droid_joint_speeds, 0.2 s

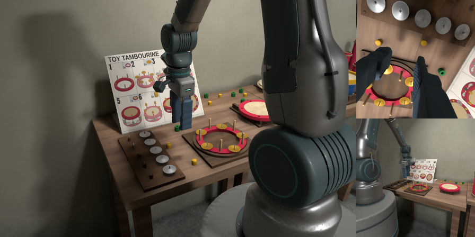R joints -13 14 126 0 37 92, 443 92 112, 5 1 -100, 98 18 5, 41. Torso joints 45. Camera -230 273 491, 85 -23 -48, -27 -96 -1

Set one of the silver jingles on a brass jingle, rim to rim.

[-0.13, 0.08, -0.12, 0.02, 0.04, -0.58, 0.54, 0.000]
